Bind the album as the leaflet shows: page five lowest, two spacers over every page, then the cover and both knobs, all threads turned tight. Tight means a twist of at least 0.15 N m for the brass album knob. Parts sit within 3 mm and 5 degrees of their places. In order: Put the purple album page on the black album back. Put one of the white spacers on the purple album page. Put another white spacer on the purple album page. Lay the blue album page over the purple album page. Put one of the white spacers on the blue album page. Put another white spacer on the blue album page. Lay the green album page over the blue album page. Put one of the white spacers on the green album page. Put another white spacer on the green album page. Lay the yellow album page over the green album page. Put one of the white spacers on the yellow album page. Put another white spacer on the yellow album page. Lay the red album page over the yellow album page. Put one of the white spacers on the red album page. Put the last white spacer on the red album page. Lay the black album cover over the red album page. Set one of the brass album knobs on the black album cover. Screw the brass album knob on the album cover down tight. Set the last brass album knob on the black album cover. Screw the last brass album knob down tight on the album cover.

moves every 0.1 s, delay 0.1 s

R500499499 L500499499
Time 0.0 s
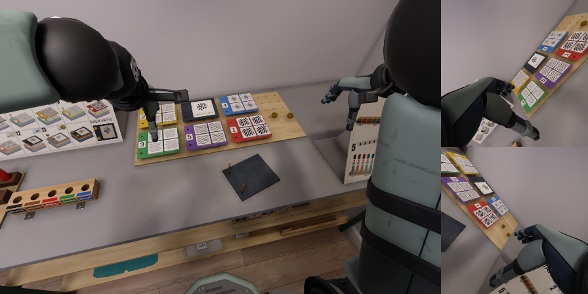C551 R569579341500600501479499598081t513490603i518589604m503590605r489590602e534510275 L462577330500600501522500402080t513510603i518411604m503411605r489410602e430509251

Re505497495
Re512492487
Re517489482
Re519490481
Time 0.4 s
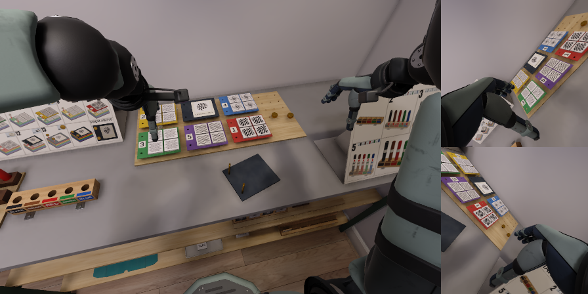C551 R569579341500600501479499598081t513490603i518589604m503590605r489590602e538506269 L462576330500600500522500402080t513510603i518411604m503411605r489410602e430509251

Re521492481
R493503501 L499500499
R483509506
R473515511
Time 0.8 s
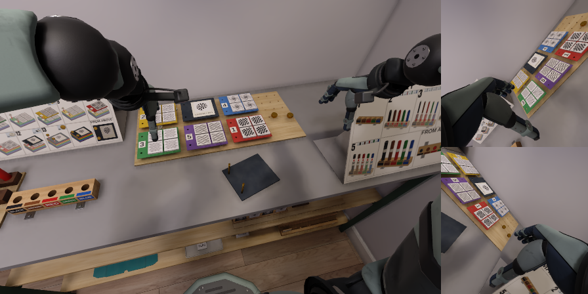C551 R566581342500600501479499598081t513490603i518589604m503590605r489590602e541505266 L462576330500600500522500402080t513510603i518411604m503411605r489410602e429509251

R464519514e475509517
R460522516e476510517
R458523516
R459523516
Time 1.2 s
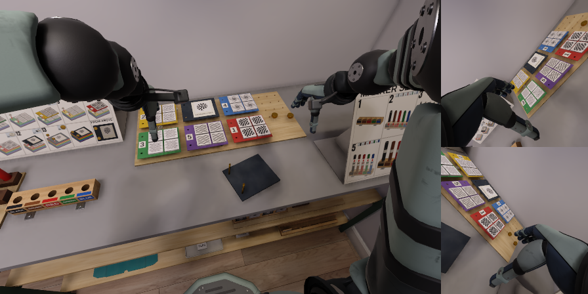C551 R549590349500600501479499598081t513490603i518589604m503590605r489590602e532509272 L462577330500600500522500402080t513510603i518411604m503411605r489410602e430509251

R458524517500500500500e487511514
R457525518e499507514
R458524518e503507516
R458524517e503509519
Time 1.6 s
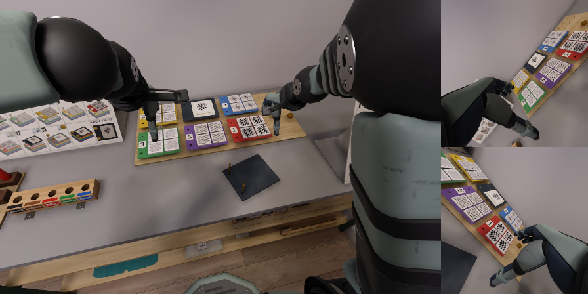C551 R530602358500600500479500598081t513490603i518589604m503590605r489590602e529513278 L462577330500600500522500402080t513510603i518411604m503411605r489410602e430509251

R458524517500499500500e502512522
R458524517e498516524
R458524517e493520525
R458524517e492523525
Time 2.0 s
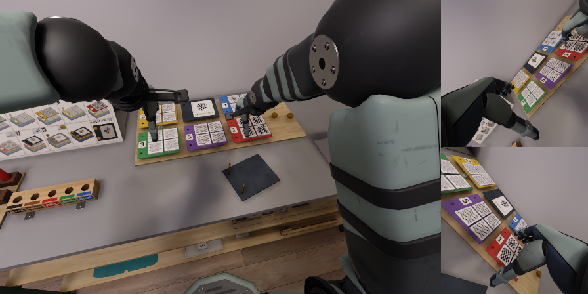C551 R509614367500600500478500597081t513490603i518589604m503590605r489590602e528520288 L462577329500600500522500402080t513510603i518411604m503411605r489410602e430509251

R458524517e488527524
R460522517e489529523
R463521515e489529521
R469518512e491527518
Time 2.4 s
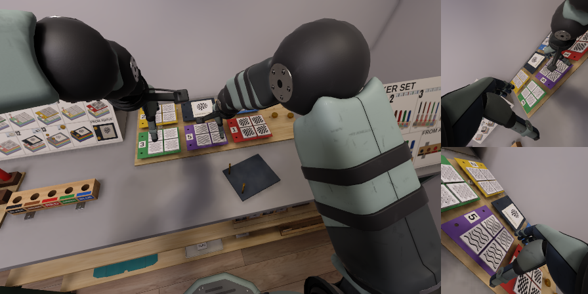C551 R493623373500600500478500598081t513490603i518589604m503590605r489590602e523531298 L462576329500600500522500402080t513510603i518411604m503411605r489410602e430509251

R476513509e492523514
R485508506
R494503502
R499500499
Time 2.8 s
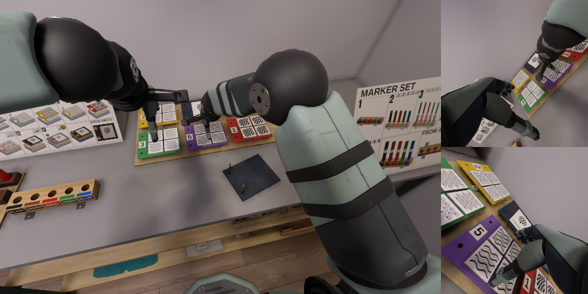C551 R486627376500600500478500598081t513490603i518589604m503590605r489590602e520538301 L462577329500600500522500402080t513510603i518411604m503411605r489410602e430509251

hold
hold
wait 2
R502498499
hold
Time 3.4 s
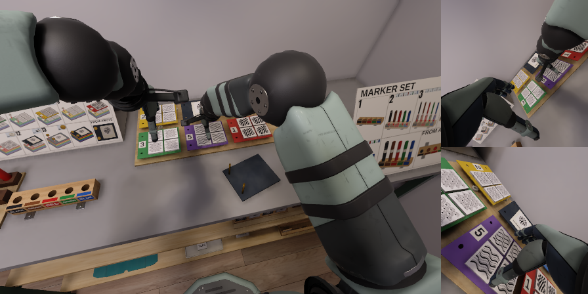C551 R486627376500600500478500598081t513490603i518589604m503590605r489590602e520538301 L462577329500600500522500402080t513510603i518411604m503411605r489410602e430509251

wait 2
Rt500499500i500501500
Rt500494498i500507497m500504498r500502499
Rt498487493i500515492m500511494r500508496
Rt500483489i500517488m500516490r500513492
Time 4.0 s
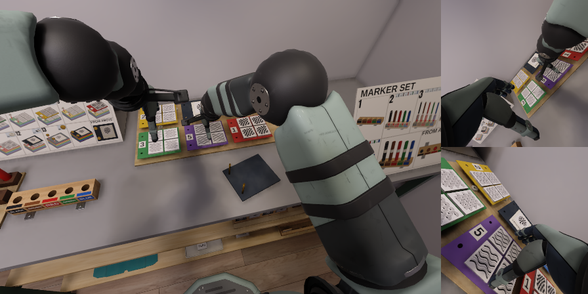C551 R486627376500600500478500598081t512483601i518595602m503594603r489593601e520538301 L462577329500600500522500402080t513510603i518411604m503411605r489410602e430509251

Rt501485488i500515488m500515488r500514491
Rm500511491r500513490
Rt500496496
Rr500505496
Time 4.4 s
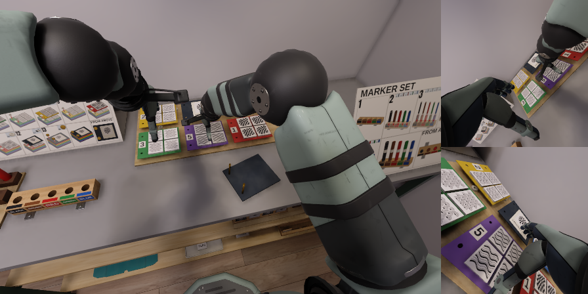C551 R486627376500600500478500598081t513469590i518610590m503610591r489609589e520538301 L462577329500600500522500402080t513510603i518411604m503411605r489410602e430509251

Rr500502498
R500504499t500503502i500496503m500496503r500495504
R500514500t500505504i500494504m500495504
R501518501501501500500i500495504m500495504
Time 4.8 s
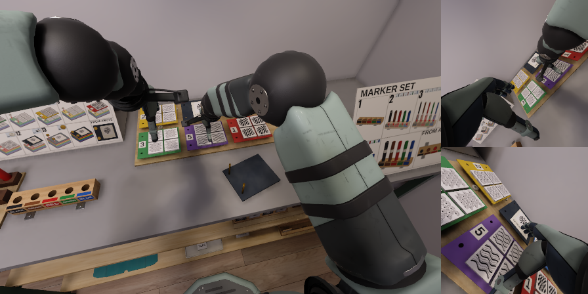C551 R486630377500600500478500598081t512471591i518607592m503608593r489607591e520540302 L462577329500600500522500402080t513510603i518411604m503411605r489410602e430509251

R501515500
R500510499t500500499i500500501m501500500
R500508499t500498498m500500501
R501505499t500501501
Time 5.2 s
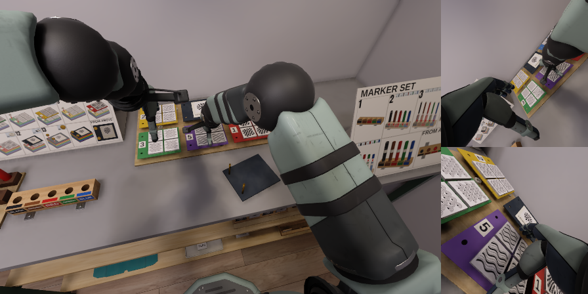C551 R486635377500600501479499598081t512473592i518605594m504606595r489605592e519543304 L462577329500600500522500402080t513510603i518411604m503411605r489410602e430509251

Rt500500501i500497501m500499501
Rt500499500i500499500
Rt500499500
Rt500501501
Rt500503502i500497502m500496503r500496503
Rt500506504i500496503m500494504r500495504
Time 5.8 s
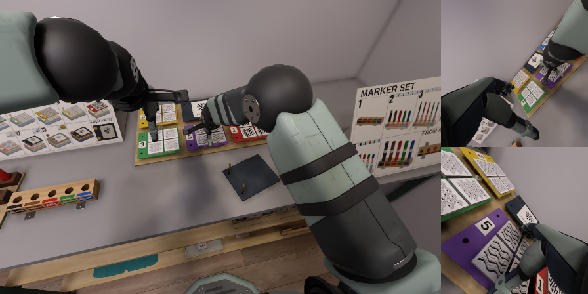C551 R486636377500600501479499598081t513473594i518604594m504605596r489605593e519543304 L462577329500600500522500402080t513510603i518411604m503411605r489410602e430509251

Ri500496503m500494504r500495504
R500500498i500496503m500494504r500494504
Ri500496503
Rt500498499m500497501
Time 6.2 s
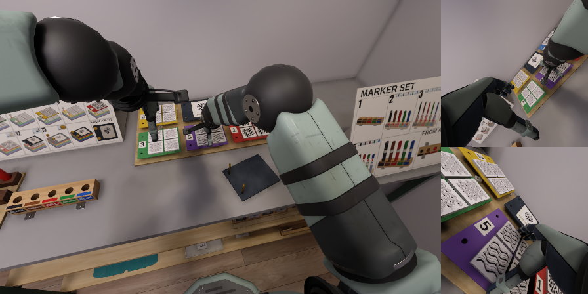C551 R486636377500600501479499598081t512478597i518599598m503601600r489598598e519543304 L462577329500600500522500402080t513510603i518411604m503411605r489410602e430509251

Rt500503501m500495501
Rt500508504i500496502m500493502
Rt500510504i500495502
Rt500510504i500494502m500494502r500495503
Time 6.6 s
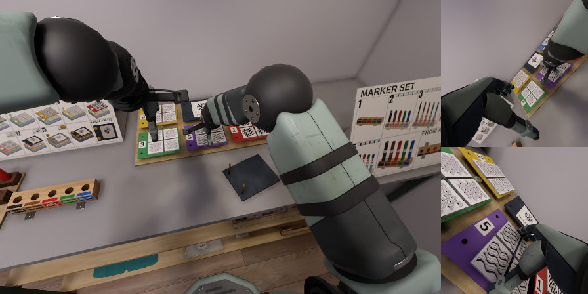C551 R486635377500600502479498598081t512480598i518596600m503598601r489597599e519543304 L462577329500600500522500402080t513510603i518411604m503411605r489410602e430509251

Ri500494502m500493502r500494503
Rr500496501
Rr500496501
Rr499505498
Rr498505498
Rr497505498
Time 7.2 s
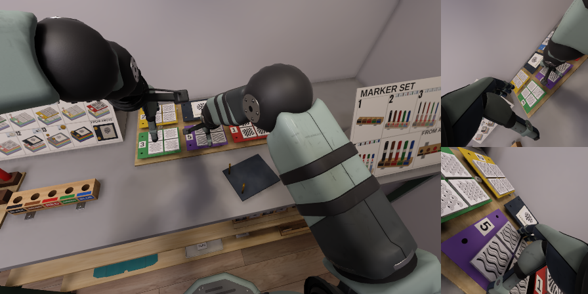C551 R486635377500600502479498598081t513481598i518596600m503598601r488599598e519543304 L462577329500600500522500402080t513510603i518411604m503411605r489410602e430509251

Rm500494502r499505497
Rr500505497
Rr501505497
Rr500505497
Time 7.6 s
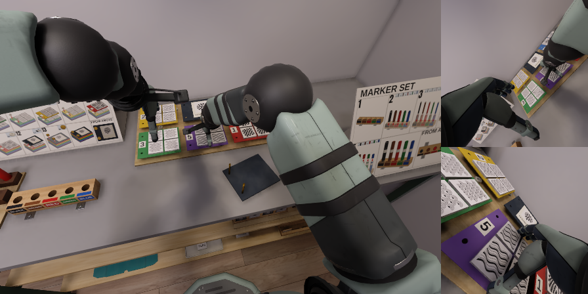C551 R486635377500600502479498598081t513481598i518596600m503598601r487605595e519543304 L462577329500600500522500402080t513510603i518411604m503411605r489410602e430509251

hold
hold
hold
R501497499
R501492499
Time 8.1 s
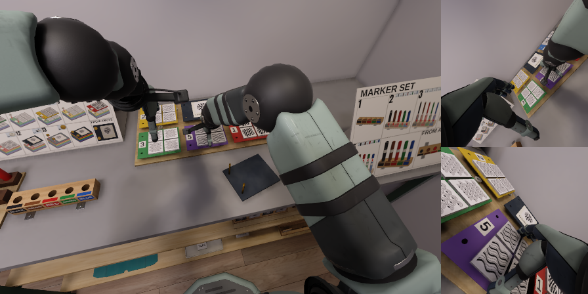C551 R486635377500600501479499598081t512480598i518596600m503598601r487608593e519543304 L462577329500600500522500402080t513510603i518411604m503411605r489410602e430509251

R502485498
R506480494500499500500
R516480487500497500500
R525482479500495500500
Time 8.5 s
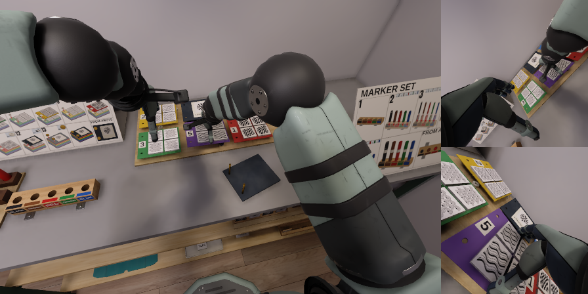C551 R489628374500600501477499597081t513480598i518596600m503598601r487608593e522536301 L462577329500600500522500402080t513510603i518411604m503411605r489410602e430509251

R533485473499494501500
R538487469499493501500
R540491468499492500500
R541495467499491500500
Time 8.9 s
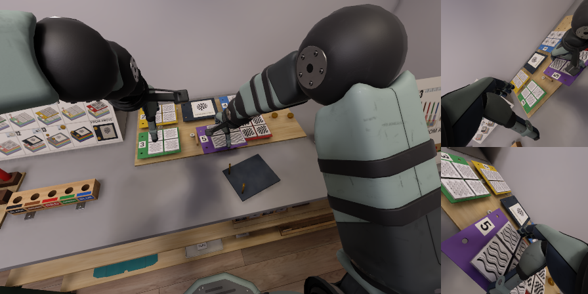C551 R505623362500600500466500594081t512480598i518596600m503598601r487608593e534523295 L462577329500600500522500402080t513510603i518411604m503411605r489410602e430509251

R541498466499491500500
R540500467500492500500
R538501469500493500500
R534501472499494500500
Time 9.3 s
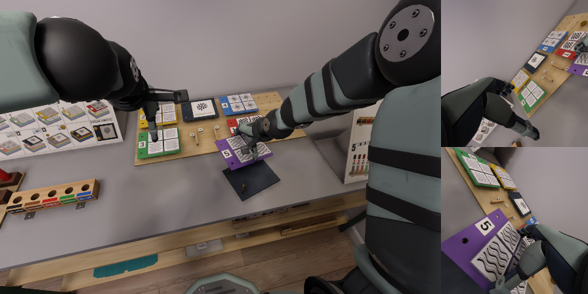C551 R525623346499600500454500589081t512480598i518596600m503598601r487608593e549517290 L462577329500600500522500402080t513510603i518411604m503411605r489410602e430509251

R526501477499495500500
R519500483499497500500
R511499491
hold
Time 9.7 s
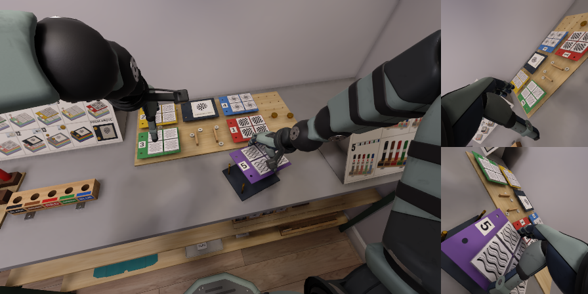C551 R532623341499600499450500587081t512480598i518596600m503598601r487608593e558515288 L462577330500600500522500402080t513510603i518411604m503411605r489410602e429509251

hold
hold
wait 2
R499500498
hold
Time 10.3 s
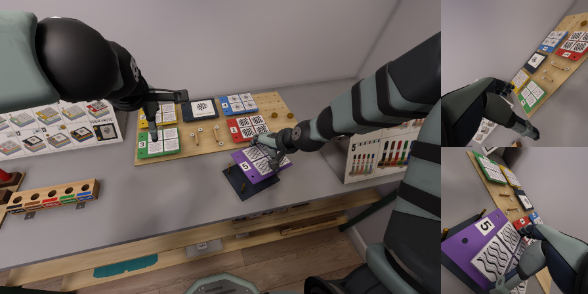C551 R532623341499600499451501587081t512480598i518596600m503598601r487608593e558515288 L462577330500600500522500402080t513510603i518411604m503411605r489410602e430509251

hold
hold
R490500494503499498500
R482501489505499497500
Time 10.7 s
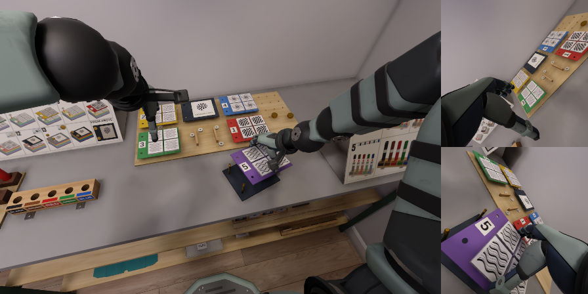C551 R530624339500600500450500587081t512480598i518596600m503598601r487608593e556515288 L462577330500600500522500402080t513510603i518411604m503411605r489410602e429509251

R485502490504500498500
R491502494
R496502497
R500502499
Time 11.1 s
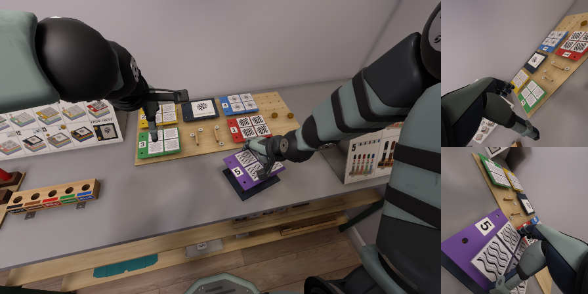C551 R526625337502600504450498587081t512480598i518596600m503598601r487608593e551515288 L462577330500600500522500402080t513510603i518411604m503411605r489410602e430509251

R501502499
R500502499
R499504499
R499505499
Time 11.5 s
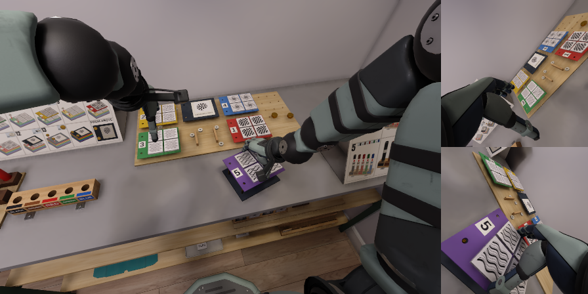C551 R526627337502600504450498587081t512480598i518596600m503598601r487608593e551516289 L462577330500600500522500402080t513510603i518411604m503411605r489410602e430509251

R500503499
hold
hold
hold
R500499498500500499500
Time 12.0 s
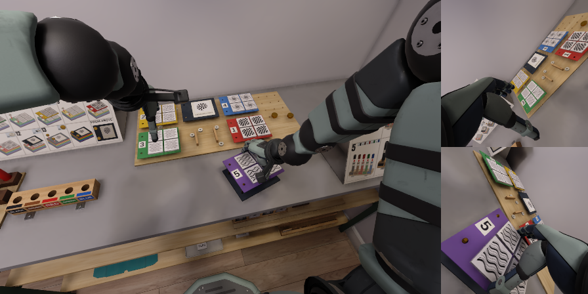C551 R526628337502600504450498587081t512480598i518596600m503598601r487608593e551516290 L462577330500600500522500402080t513510603i518411604m503411605r489410602e430509251

hold
R499500498501500499500
R500501499
R500503499
